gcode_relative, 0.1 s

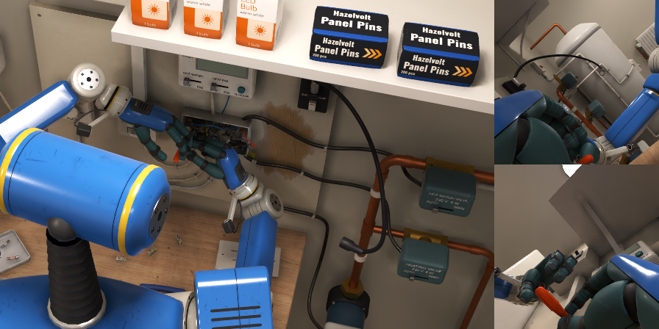R 632 -90 308, 25 95 19, -4 -19 98, 0, tips 17 36 125, 18 55 126, 6 45 63. L 586 -64 329, -8 -42 -90, 12 90 -43, 31, tips 15 -24 124, 23 -69 125, 6 -69 126. Camera -590 -215 1515, 70 0 -71, 6 -100 6

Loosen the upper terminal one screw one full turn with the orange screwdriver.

T2 G91 G1 X-1.1 Y1.3 Z1.2 A-0.6 B-0.3 C-0.3 S30.3
